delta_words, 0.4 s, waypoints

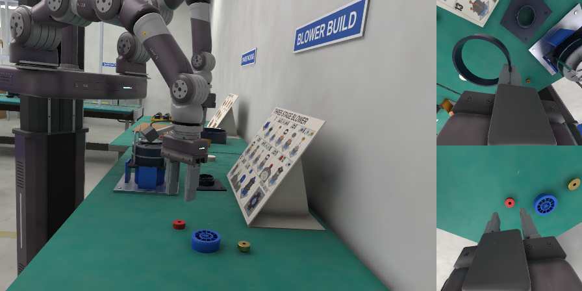R -61 242 702, -1 100 0, 79 0 -62, 45. L -53 157 1130, 1 100 0, -80 1 -61, 5. Base. Camera 326, 2 18 98, 100 -9 0

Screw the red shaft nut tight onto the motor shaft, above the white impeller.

R right 0 tipaway 0 L left 106 up 47 near 88 cw 19 close 5 B500500500
